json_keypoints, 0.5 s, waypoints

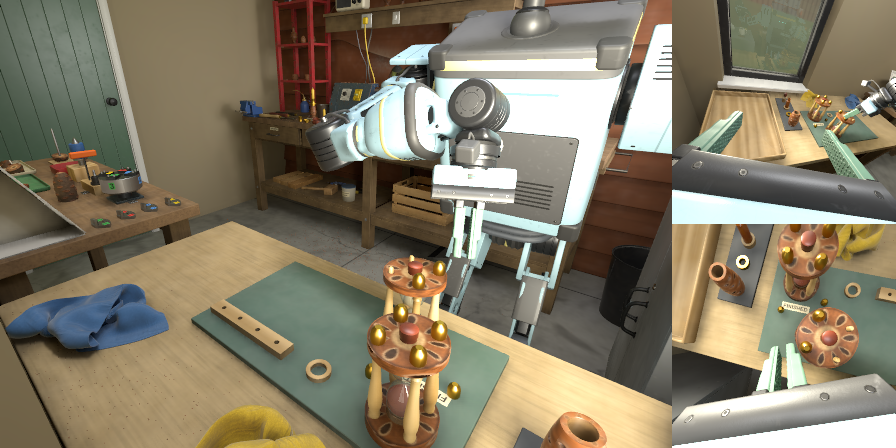R 474 50 977, 33 14 -93, 41 -91 1, 9. L 297 481 1146, 87 -37 -32, -38 -92 3, 110. Base. Camera 962 191 1230, -72 -57 -40, -62 79 -1
{"right": {"points": [433.9, 32.8, 1088.8, 467.8, 63.1, 976.8, 479.7, 36.7, 977.0]}, "left": {"points": [192.0, 525.1, 1184.5, 272.0, 420.9, 1147.6, 321.2, 541.1, 1143.6]}, "base": [0.0, 0.0, 0.000]}

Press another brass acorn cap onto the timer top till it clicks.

{"right": {"points": [427.6, 111.0, 1037.4, 472.0, 141.8, 926.6, 477.0, 86.0, 927.3]}, "left": {"points": [191.6, 525.4, 1183.2, 271.6, 420.9, 1147.0, 320.9, 541.1, 1142.3]}, "base": [-0.4, -0.3, 0.000]}
